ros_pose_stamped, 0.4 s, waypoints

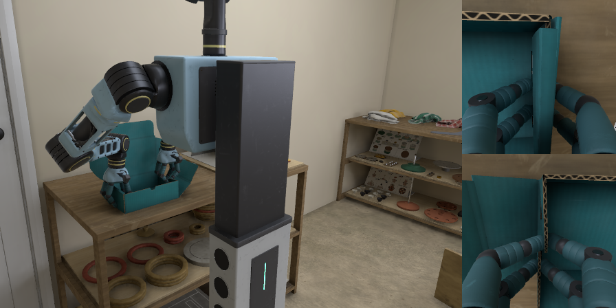R 463 -103 54, 7 1 -100, -2 100 1, 0, tips 18 1 122, 19 13 129, -19 6 131, -19 -6 131. L 463 119 21, 0 10 -100, 1 100 10, 8, tips 18 9 132, 19 -15 131, -19 -14 132, -19 12 131. Base. Camera -687 622 565, 70 -65 -28, -68 -74 2
right_pose: {position: {x: 0.4634, y: -0.1035, z: 0.0539}, orientation: {x: -0.010, y: 0.999, z: 0.005, w: 0.035}}
right_gripper: {position: 0.0000}
right_thumb: {thumb_x: 0.0184, thumb_y: 0.0009, thumb_z: 0.1223}
right_index: {index_x: 0.0186, index_y: 0.0132, index_z: 0.1290}
right_middle: {middle_x: -0.0186, middle_y: 0.0061, middle_z: 0.1309}
right_ring: {ring_x: -0.0186, ring_y: -0.0062, ring_z: 0.1307}
left_pose: {position: {x: 0.4635, y: 0.1194, z: 0.0211}, orientation: {x: 0.006, y: 0.999, z: 0.049, w: 0.001}}
left_gripper: {position: 0.0076}
left_thumb: {thumb_x: 0.0182, thumb_y: 0.0089, thumb_z: 0.1318}
left_index: {index_x: 0.0186, index_y: -0.0149, index_z: 0.1315}
left_middle: {middle_x: -0.0186, middle_y: -0.0139, middle_z: 0.1317}
left_ring: {ring_x: -0.0186, ring_y: 0.0117, ring_z: 0.1310}
base: {forward: 0.0000, left: 0.0000, turn_left: 0.000}

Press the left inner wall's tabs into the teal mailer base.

right_pose: {position: {x: 0.4634, y: -0.1038, z: 0.0524}, orientation: {x: -0.010, y: 0.999, z: 0.003, w: 0.034}}
right_thumb: {thumb_x: 0.0177, thumb_y: 0.0205, thumb_z: 0.1048}
right_index: {index_x: 0.0186, index_y: -0.0180, index_z: 0.1118}
right_middle: {middle_x: -0.0186, middle_y: -0.0299, middle_z: 0.1039}
right_ring: {ring_x: -0.0186, ring_y: 0.0298, ring_z: 0.1027}
left_pose: {position: {x: 0.4636, y: 0.1186, z: 0.0157}, orientation: {x: 0.006, y: 0.996, z: 0.087, w: 0.004}}
left_gripper: {position: 0.0000}
left_thumb: {thumb_x: 0.0183, thumb_y: -0.0014, thumb_z: 0.1262}
left_index: {index_x: 0.0186, index_y: 0.0024, index_z: 0.1241}
left_middle: {middle_x: -0.0186, middle_y: 0.0049, middle_z: 0.1233}
left_ring: {ring_x: -0.0186, ring_y: -0.0055, ring_z: 0.1235}
base: {forward: -0.0001, left: 0.0001, turn_left: 0.000}
